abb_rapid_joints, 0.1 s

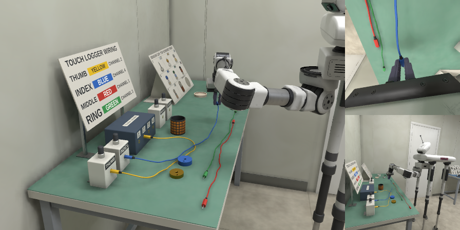R joints -48 99 78 124 -102 -76 -7, 635 -172 97, 11 -32 -94, 95 32 0, 12. Torso joints 504. Base. Camera 398 1232 563, 29 -89 -35, -95 -31 -1
MoveAbsJ [-48.1,98.7,77.6,124.5,-101.8,-75.6,-7.0], vmax, fine, tool0;
g_MoveTo 11.6;
Set_torso [504.3];
Set_base [0.0,0.0,0.0];

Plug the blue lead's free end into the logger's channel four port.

MoveAbsJ [-48.4,98.8,77.2,124.4,-102.0,-75.9,-7.1], vmax, fine, tool0;
g_MoveTo 0.0;
Set_base [-0.2,-0.1,0.0];
